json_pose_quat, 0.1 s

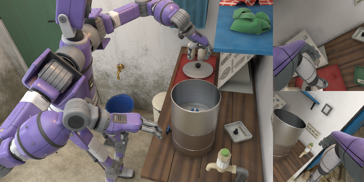R 379 -321 349, 29 10 -95, 90 30 31, 96, tips 15 -12 123, 21 106 124, 4 106 125, -13 107 122. L 532 255 276, -7 5 -100, -98 -16 7, 68, tips 15 -5 124, 24 -88 126, 6 -89 125, -10 -40 66. Base. Camera 538 -721 921, -26 70 -66, 96 25 -12
{"right": {"position": [0.379, -0.321, 0.349], "rotation": [0.091, 0.576, 0.802, 0.127], "gripper": 0.096, "thumb": [0.015, -0.012, 0.123], "index": [0.021, 0.106, 0.124], "middle": [0.004, 0.106, 0.125], "ring": [-0.013, 0.107, 0.122]}, "left": {"position": [0.532, 0.255, 0.276], "rotation": [0.004, 0.760, -0.648, -0.046], "gripper": 0.068, "thumb": [0.015, -0.005, 0.124], "index": [0.024, -0.088, 0.126], "middle": [0.006, -0.089, 0.125], "ring": [-0.010, -0.040, 0.066]}, "base": [0.000, 0.000, 0.000]}

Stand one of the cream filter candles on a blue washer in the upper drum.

{"right": {"position": [0.379, -0.320, 0.350]}, "left": {"position": [0.535, 0.306, 0.261], "rotation": [0.005, 0.785, -0.618, -0.037], "index": [0.024, -0.087, 0.126]}}
